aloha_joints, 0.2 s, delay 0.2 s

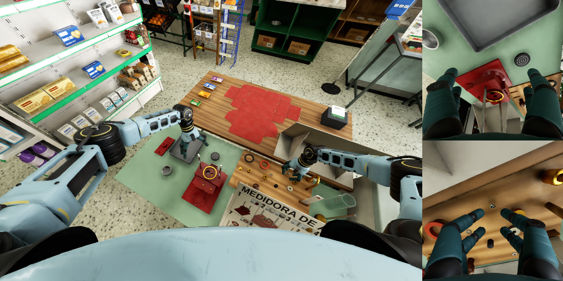R joints 54 59 -105 66 -83 43 -36, 388 -441 49, -6 7 -100, -76 -65 0, 26, tips 19 -21 131, 19 21 131, -19 22 131, -19 -21 131. L joints 66 14 -94 53 -88 73 -21, 499 77 158, -22 -14 -97, 53 -85 0, 112, tips 19 66 131, 19 -66 131, -19 -66 131, -19 66 131. Torso joints 874. Base. Camera 125 -3 801, 55 -1 -84, -2 -100 0
[1.151, 0.248, -1.637, 0.922, -1.542, 1.274, -0.365, 1.00, 0.019, 0.066, 0.131, 0.019, -0.066, 0.131, -0.019, -0.066, 0.131, -0.019, 0.066, 0.131, 0.939, 1.038, -1.827, 1.154, -1.445, 0.755, -0.635, 0.23, 0.019, -0.021, 0.131, 0.019, 0.021, 0.131, -0.019, 0.022, 0.131, -0.019, -0.021, 0.131, 0.874, 0.000, 0.000, 0.000]

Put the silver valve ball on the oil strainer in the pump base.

[1.151, 0.248, -1.637, 0.922, -1.542, 1.274, -0.366, 1.00, 0.019, 0.066, 0.131, 0.019, -0.066, 0.131, -0.019, -0.066, 0.131, -0.019, 0.066, 0.131, 0.889, 0.974, -1.812, 1.054, -1.403, 0.731, -0.688, 0.23, 0.019, -0.022, 0.131, 0.019, 0.021, 0.131, -0.019, 0.022, 0.132, -0.019, -0.021, 0.131, 0.874, 0.000, 0.000, 0.000]
